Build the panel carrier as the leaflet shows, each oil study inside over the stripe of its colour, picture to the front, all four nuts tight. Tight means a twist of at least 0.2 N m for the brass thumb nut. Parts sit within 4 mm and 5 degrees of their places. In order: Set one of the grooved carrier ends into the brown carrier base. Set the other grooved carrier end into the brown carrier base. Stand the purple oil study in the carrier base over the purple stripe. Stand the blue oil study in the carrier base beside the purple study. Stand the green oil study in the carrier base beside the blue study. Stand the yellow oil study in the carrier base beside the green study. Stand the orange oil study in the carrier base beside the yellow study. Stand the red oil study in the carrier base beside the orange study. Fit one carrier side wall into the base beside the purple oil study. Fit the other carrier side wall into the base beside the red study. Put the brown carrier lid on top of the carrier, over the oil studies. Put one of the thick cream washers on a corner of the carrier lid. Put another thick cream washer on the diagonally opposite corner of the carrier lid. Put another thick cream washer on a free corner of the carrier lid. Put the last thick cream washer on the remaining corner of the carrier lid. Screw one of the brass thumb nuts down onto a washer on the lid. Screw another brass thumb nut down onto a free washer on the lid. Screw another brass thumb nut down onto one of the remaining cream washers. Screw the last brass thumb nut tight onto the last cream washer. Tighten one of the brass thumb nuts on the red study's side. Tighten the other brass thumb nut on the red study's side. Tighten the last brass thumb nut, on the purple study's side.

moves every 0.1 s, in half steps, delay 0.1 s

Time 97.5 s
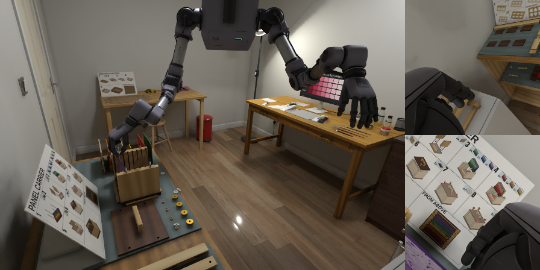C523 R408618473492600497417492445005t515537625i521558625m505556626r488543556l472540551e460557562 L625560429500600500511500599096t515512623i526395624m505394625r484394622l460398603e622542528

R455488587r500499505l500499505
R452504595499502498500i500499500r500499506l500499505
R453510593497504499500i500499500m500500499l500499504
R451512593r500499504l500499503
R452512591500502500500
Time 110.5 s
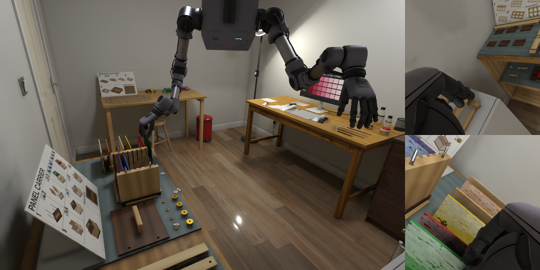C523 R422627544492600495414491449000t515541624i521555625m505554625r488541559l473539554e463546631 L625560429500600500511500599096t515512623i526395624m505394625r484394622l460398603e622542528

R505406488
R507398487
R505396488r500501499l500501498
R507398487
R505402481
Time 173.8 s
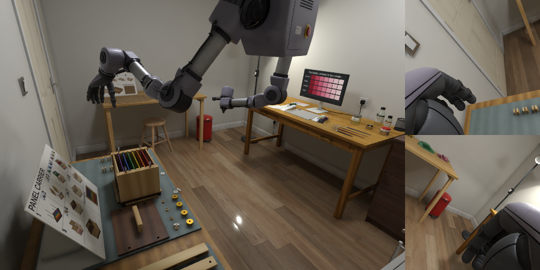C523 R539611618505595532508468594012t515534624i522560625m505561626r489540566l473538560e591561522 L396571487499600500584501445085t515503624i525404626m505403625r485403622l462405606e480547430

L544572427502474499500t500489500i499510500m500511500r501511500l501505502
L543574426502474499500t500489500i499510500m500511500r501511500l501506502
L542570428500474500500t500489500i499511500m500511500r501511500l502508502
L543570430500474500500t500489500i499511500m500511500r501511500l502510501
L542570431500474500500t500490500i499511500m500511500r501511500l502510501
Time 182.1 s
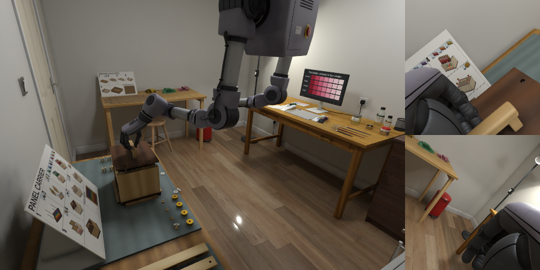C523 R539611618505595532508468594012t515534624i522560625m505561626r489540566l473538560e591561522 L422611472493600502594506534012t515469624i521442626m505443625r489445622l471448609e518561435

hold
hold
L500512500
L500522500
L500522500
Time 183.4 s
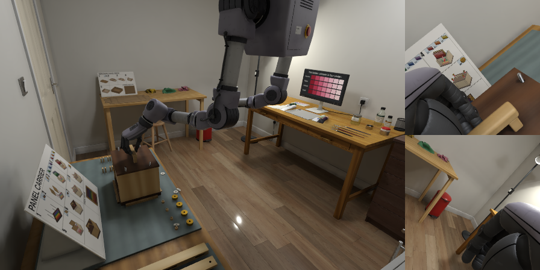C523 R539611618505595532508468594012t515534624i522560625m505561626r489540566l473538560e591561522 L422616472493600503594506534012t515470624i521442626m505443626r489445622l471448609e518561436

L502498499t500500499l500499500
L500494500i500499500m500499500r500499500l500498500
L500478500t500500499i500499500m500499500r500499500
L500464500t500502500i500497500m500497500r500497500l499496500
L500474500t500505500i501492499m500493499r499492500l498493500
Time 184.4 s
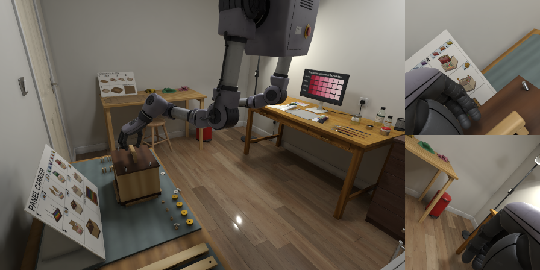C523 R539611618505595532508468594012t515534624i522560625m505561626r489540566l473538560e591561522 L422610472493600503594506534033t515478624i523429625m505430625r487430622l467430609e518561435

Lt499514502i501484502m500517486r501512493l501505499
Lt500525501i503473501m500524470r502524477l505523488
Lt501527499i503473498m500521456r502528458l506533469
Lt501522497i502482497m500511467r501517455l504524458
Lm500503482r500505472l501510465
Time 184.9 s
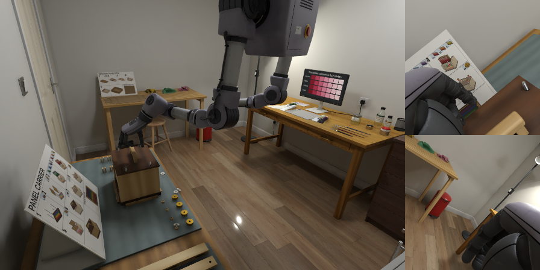C523 R539611618505595532508468594012t515534624i522560625m505561626r489540566l473538560e591561522 L422610472493600503594506534060t515503625i525400626m505456587r489458589l473460589e518561435

Lm500501494r500501489l500500483
Lm500499496r500500494l500501494
Ll500499496
hold
hold
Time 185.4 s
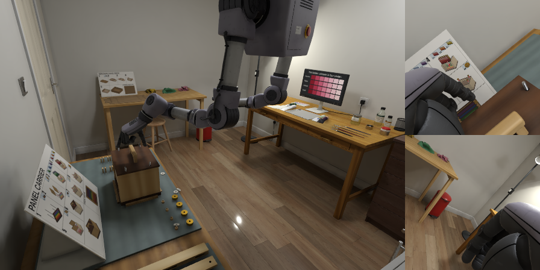C523 R539611618505595532508468594012t515534624i522560625m505561626r489540566l473538560e591561522 L422610472493600503594506534070t515512623i526396625m505456575r489460566l473463561e518561435

hold
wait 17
L512490500495508498500t500494501i500502500
L525482500490518499500t500491501i500505500
L543498499488524500500t499488501i499508500
L563520497485528502500t499489499i499507499
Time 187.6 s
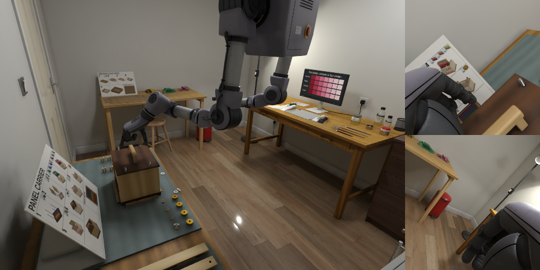C523 R539611618505595532508468594012t515534624i522560625m505561626r489540566l473538560e591561522 L426608472493600498596507525060t516505624i525403627m505456575r489460566l473462560e520561434

L576532497483530503500t500489494
L579534497483530503500t500489489i499506497
L577534498484530504500t500489485i499508493
L579536497484530504500t500490489i499510489
L580538496485532506500t500490494i499509486
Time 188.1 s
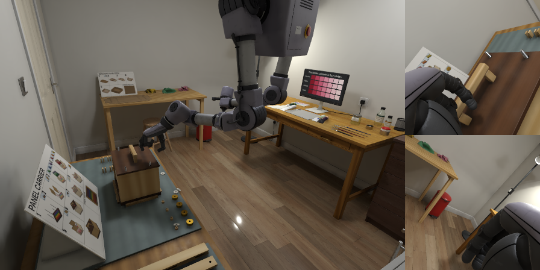C523 R539611618505595532508468594012t515534624i522560625m505561626r489540566l473538560e591561522 L446616471488598485599512496036t515486612i524415621m505456575r489460566l473462560e541560432

L578540496484532509500t500489499i499509491
L571550497484532509500t500493500i499509495
L561560498485532511500i499510499
L549570498487530510500i499505500
L537578497487530510500i499505500
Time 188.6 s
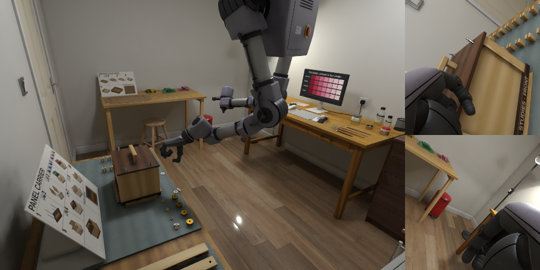C523 R539611618505595532508468594012t515534624i522560625m505561626r489540566l473538560e591561522 L466632470472593475591517461017t515475609i523431610m505456575r489460566l473462560e558554427

L527582499488530511500
L526586497491528512500t500499500
L523584496492526511500t500501499i500502499
L523582496492528511500t501497498i500505498m500500498r500500499l500500498
L519570496495524512500t500499500i500501500m500500499r500500501l500501500
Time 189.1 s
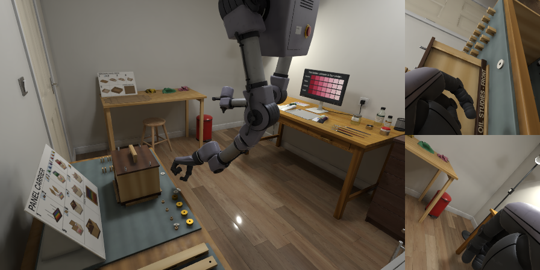C523 R539611618505595532508468594012t515534624i522560625m505561626r489540566l473538560e591561522 L473652469456586474577520439015t515475608i523434609m505456575r489460566l473462560e549556424

L512556498496518509500t500498500i500502500r500500499
L504530500500510504500i500497501m500500501r500500501l500500501
L498510501501504502500
hold
Lt500501500
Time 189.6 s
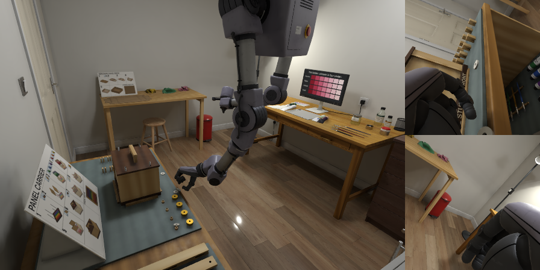C523 R539611618505595532508468594012t515534624i522560625m505561626r489540566l473538560e591561522 L476662469448583477568523430012t516472608i523434609m505456574r489460566l473462560e540559426

hold
hold
L495508498499500498500
L488516495496500497500
L484520495496500497500
L486520496496500497500
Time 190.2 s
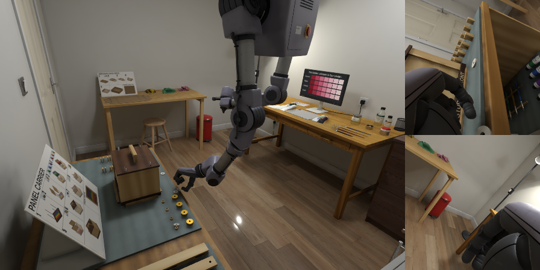C523 R539611618505595532508468594012t515534624i522560625m505561626r489540566l473538560e591561522 L474664468449583476568521430013t516473608i523434609m505456574r489460566l473462560e536560428

hold
L497502499
hold
L500500500t500498500i500502500
Lt500495500i500505500
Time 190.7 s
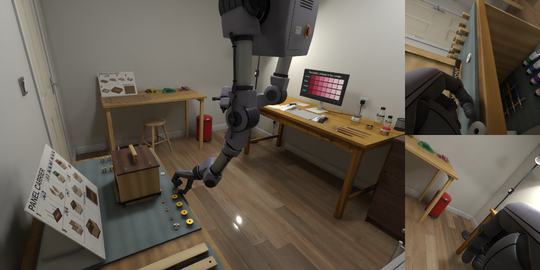C523 R539611618505595532508468594012t515534624i522560625m505561626r489540566l473538560e591561522 L472666468450583475568520429013t516473608i523434609m505456574r489460566l473462560e534560429

hold
Li500505500
Li500505500
Lt500503500i500501500
Lt500500499i500502498m500500499r500500499l500500499
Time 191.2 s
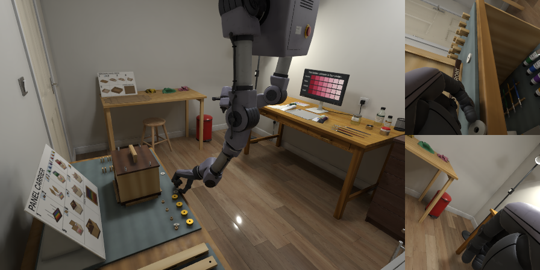C523 R539611618505595532508468594012t515534624i522560625m505561626r489540566l473538560e591561522 L472666468450583475568520430007t515469608i522440610m505456574r489460566l473462560e534560429

Lt501498499i500502498m500500497r500500497l500500497
Lt501496499i500504498
L498496501t501495499i500505499m500500497r500500497
L498490501m500500497r500500497l500500498
L493468504502500495500t500494498i499506498m500500497r500500497l500500498
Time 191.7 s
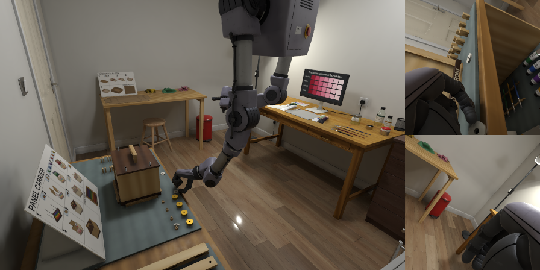C523 R539611618505595532508468594012t515534624i522560625m505561626r489540566l473538560e591561522 L472666468450583475568520429007t516470608i522441609m505456571r489460563l473462557e535560428

L483442507504502491500t500492497i499507496m500500497r500500497l500500498
L478422510507502487500m500500497r500500497l500500498
L475414512506502485500t501492497m500500497l500499498
L475422516507502487500m500500497r500499497l500499498
L477442515506502490500
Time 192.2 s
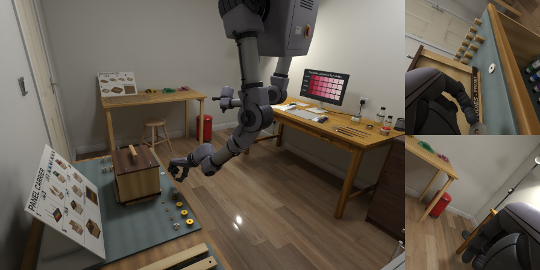C523 R539611618505595532508468594012t515534624i522560625m505561626r489540566l473538560e591561522 L468648471460589480569515429007t515470608i522441610m505456566r489460559l473462553e546556419

L475450512505502493500m500499497l500499498
L475454512503500494500r500499499
L473456513502500492500
L467458518503500489500
L460460522503502489500
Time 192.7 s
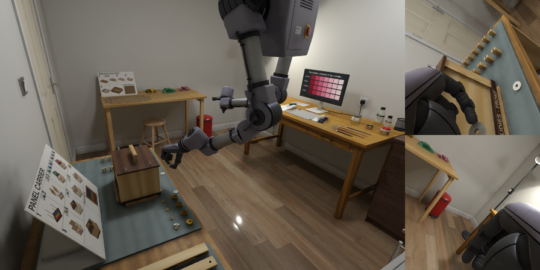C523 R539611618505595532508468594012t515534624i522560625m505561626r489540566l473538560e591561522 L462636474467593485569513429007t515470608i522441610m505455563r488458556l472461551e551556423

L457458526504502486500
L443458534505502484500
L423458547508502482500
L408460556509502479500
L408470556507500480500
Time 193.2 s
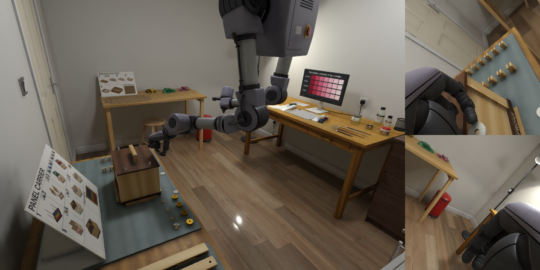C523 R539611618505595532508468594012t515534624i522560625m505561626r489540566l473538560e591562522 L447625484479597491569508428007t515470608i522441610m505455563r488458556l472461551e539560428

L408476553508500482500
L412476551508500482500
L428480540506500485500
L449488531506500490500
L473500517503500494500
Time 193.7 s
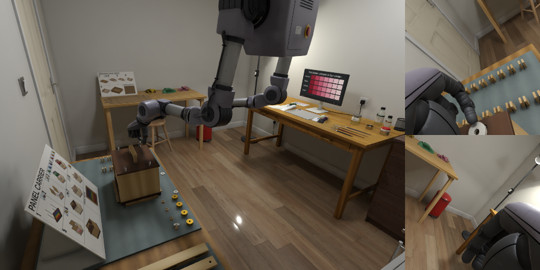C523 R538610618505595532508468594012t515534624i522560625m505561626r489540566l473538560e591561522 L424618498497600498569501428007t515470608i522441610m505455563r488458556l472461551e511561439

L491508505
L500512500
L502510499
hold
hold
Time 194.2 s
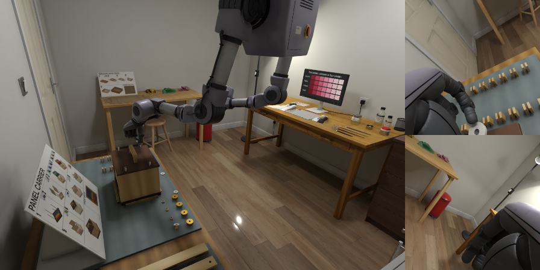C523 R539611618505595532508468594012t515534624i522560625m505561626r489540566l473538560e591561522 L421619500499600499569500428007t515470608i522441610m505455563r488458556l472461551e506560442

L500502500
hold
hold
L502502499502500499500
L503506498504500495500
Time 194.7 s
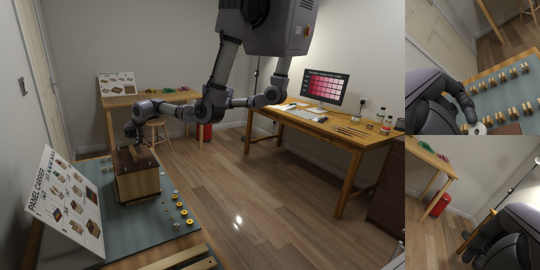C523 R539611618505595532508468594012t515534624i522560625m505561626r489540566l473538560e591561522 L421620500499600499569500428007t515470608i522441610m505455563r488458556l472461551e506560442

L503510498
L502510499
L501510502
L500510500
L500510500
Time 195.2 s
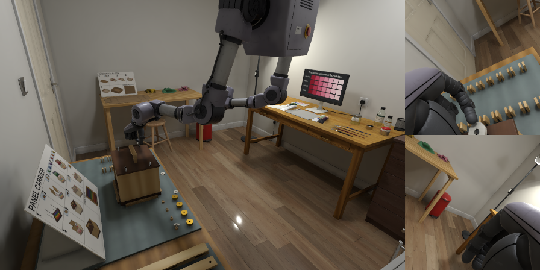C523 R539611618505595532508468594012t515534624i522560625m505561626r489540566l473538560e591561522 L422622500501600501569500428007t515470608i522441610m505455563r488458556l472461551e506560442

L500512500
L500510500
L500510500
L500510500
L500510500
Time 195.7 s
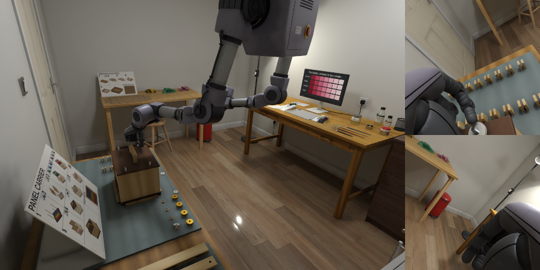C523 R539611618505595532508468594012t515534624i522560625m505561626r489540566l473538560e591561522 L422625500501600501570500428007t515470608i522441610m505455563r488458556l472461551e506560443

L500506500
hold
hold
Lt501495498i499504498r500499500
L500500500t500499500i500501500r500499500
L500498500t500501500i500499500r500501500
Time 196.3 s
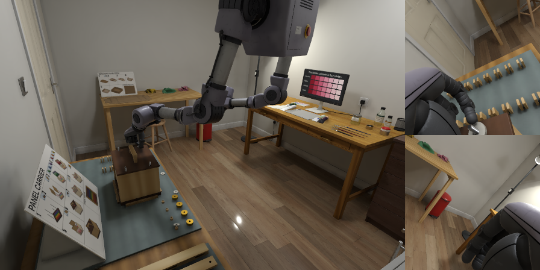C523 R539611618505595532508468594012t515534624i522560625m505561626r489540566l473538560e591561522 L422626500501600501569500428007t515470608i522441610m505455563r488457556l472461551e505560443

L500494500r500501500
L505472493498498501500t500502500i500498500
L511450483497496502500t500504500i500495500m500501504r500501504l500501503
L523448462495492503500i500494500m500501506r500501505l500501504
L537458443495490503500t500502500r500501505l501502505
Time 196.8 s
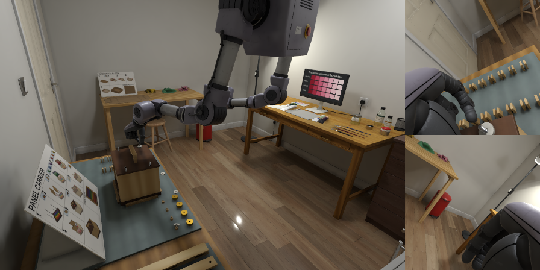C523 R539611618505595532508468594012t515534624i522560625m505561626r489540566l473538560e591561522 L423619497500600500571500430011t515473608i522437610m505456565r488459558l473461553e508560440

L549482424492490502500m500500506r500501506l500501505
L557502413490490503500t501499500m500500506
L559510412490488503500r500500504l500500503
L558512411491488505500
L559512408491490505500
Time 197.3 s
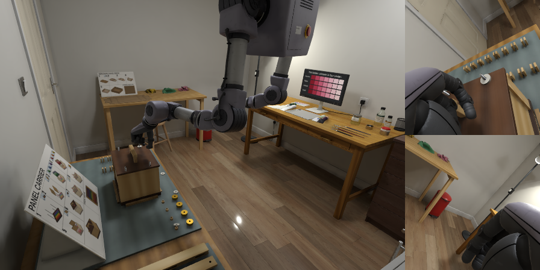C523 R539611618505595532508468594012t515534624i522560625m505561626r489540566l473538560e591561522 L437616475497600492578497438013t516473608i523434610m505456574r489460566l473463559e522558420

L560514410490490503500
L560514410490488503500
L560514410490488503500
L558516411490490503500
L558522411489490501500
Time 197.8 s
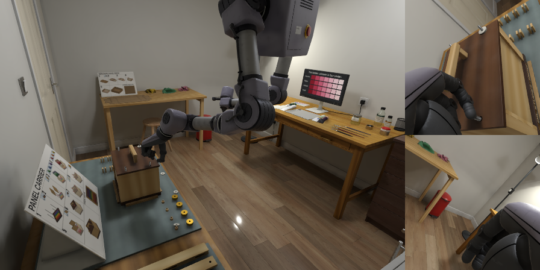C523 R539611618505595532508468594012t515534624i522560625m505561626r489540566l473538560e591561522 L453619450495598483585495447013t516473608i523434610m505456574r489460566l473463560e536548399

L555532414489488501500
L553544418490488503500
L551558423488488502500
L546566431488488502500
L542578440489488501500
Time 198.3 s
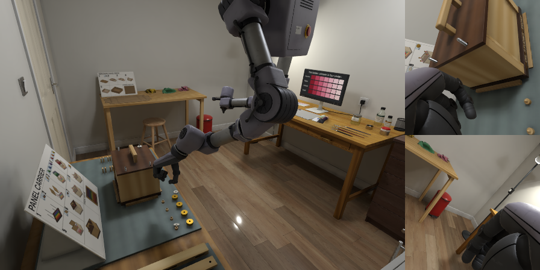C523 R539611618505595532508468594012t515534624i522560625m505561626r489540566l473538560e591561522 L468631427495596472590492457013t516473608i523434610m505456574r489460566l473463560e546539389

L535586448489488501500
L527592458489488501500
L521590468492490502500
L515574478494492501500
L510554485496494500500
